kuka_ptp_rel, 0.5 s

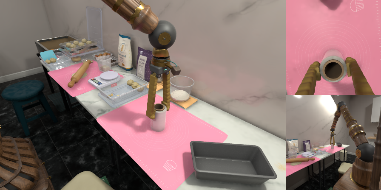R joints 37 41 88 0 51 54, 782 -577 103, 0 0 -100, -100 2 0, 67. Camera 341 -991 563, 55 64 -54, 76 -65 -1

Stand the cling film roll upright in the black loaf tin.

PTP_REL {A1 1.01, A2 -1.17, A3 -3.81, A4 -0.01, A5 4.99, A6 -1.01}
GRIP(61.5)
